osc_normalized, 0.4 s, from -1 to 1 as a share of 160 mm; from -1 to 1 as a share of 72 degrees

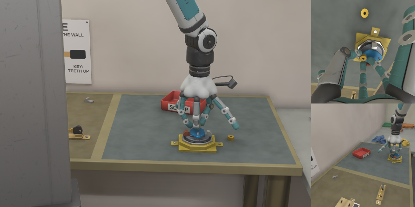R 240 -518 59, 0 0 -100, -52 85 0, 23, tips 0 -19 147, 112 -36 129, 12 16 147, -11 16 147, -113 -36 129. Camera -1098 -96 647, 91 -20 -35, -21 -98 1

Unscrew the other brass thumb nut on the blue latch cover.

[-0.002, -0.002, 0.001, -0.001, -0.001, 0.152, 0.99, 0.000, 0.026, 0.000, 0.000, 0.000, 0.000, -0.016, -0.021, 0.002, 0.009, -0.016, -0.009, 0.000, 0.000, 0.000]
